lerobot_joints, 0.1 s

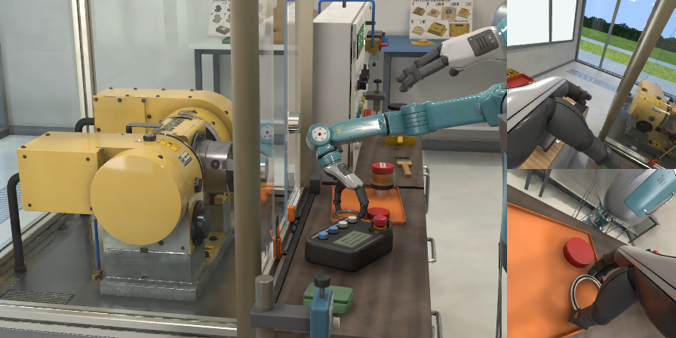R joints 74 47 -69 57 -76 104 53, 478 -370 19, 0 0 -100, -72 69 0, 66, tips 16 6 124, 21 85 125, 4 88 125. L joints 114 81 -37 117 97 -94 95, 401 333 519, 44 -67 -60, -82 -57 4, 96, tips 15 12 123, 21 -106 124, 4 -106 125. Torso joints 255. Base. Camera 628 1638 750, 5 -96 -29, -100 -5 -1
{"right_j1.pos": 73.6, "right_j2.pos": 46.8, "right_j3.pos": -69.2, "right_j4.pos": 56.9, "right_j5.pos": -76.0, "right_j6.pos": 104.4, "right_j7.pos": 53.5, "right_grip.pos": 69, "right_thumb_x.pos": 15.5, "right_thumb_y.pos": 5.7, "right_thumb_z.pos": 124.0, "right_index_x.pos": 21.3, "right_index_y.pos": 85.1, "right_index_z.pos": 125.0, "right_middle_x.pos": 4.2, "right_middle_y.pos": 87.8, "right_middle_z.pos": 125.3, "left_j1.pos": 113.6, "left_j2.pos": 80.6, "left_j3.pos": -36.8, "left_j4.pos": 116.8, "left_j5.pos": 96.9, "left_j6.pos": -94.1, "left_j7.pos": 94.8, "left_grip.pos": 100, "left_thumb_x.pos": 15.1, "left_thumb_y.pos": 11.9, "left_thumb_z.pos": 123.1, "left_index_x.pos": 21.2, "left_index_y.pos": -105.6, "left_index_z.pos": 124.3, "left_middle_x.pos": 4.1, "left_middle_y.pos": -106.2, "left_middle_z.pos": 125.3, "t1.pos": 255.4, "forward.pos": 0.0, "left.pos": 0.0, "turn_left.pos": 0.0}

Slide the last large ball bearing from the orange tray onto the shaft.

{"right_j1.pos": 73.7, "right_j2.pos": 46.8, "right_j3.pos": -69.3, "right_j4.pos": 56.9, "right_j5.pos": -76.0, "right_j6.pos": 104.4, "right_j7.pos": 53.6, "right_grip.pos": 16, "right_thumb_x.pos": 18.0, "right_thumb_y.pos": 46.0, "right_thumb_z.pos": 116.5, "right_index_x.pos": 20.3, "right_index_y.pos": 60.9, "right_index_z.pos": 122.0, "right_middle_x.pos": 4.1, "right_middle_y.pos": 74.2, "right_middle_z.pos": 123.3, "left_j1.pos": 113.6, "left_j2.pos": 80.6, "left_j3.pos": -36.8, "left_j4.pos": 116.8, "left_j5.pos": 96.9, "left_j6.pos": -94.1, "left_j7.pos": 94.8, "left_grip.pos": 100, "left_thumb_x.pos": 15.1, "left_thumb_y.pos": 11.9, "left_thumb_z.pos": 123.1, "left_index_x.pos": 21.2, "left_index_y.pos": -105.6, "left_index_z.pos": 124.3, "left_middle_x.pos": 4.1, "left_middle_y.pos": -106.1, "left_middle_z.pos": 125.3, "t1.pos": 255.3, "forward.pos": 0.0, "left.pos": -0.1, "turn_left.pos": 0.0}
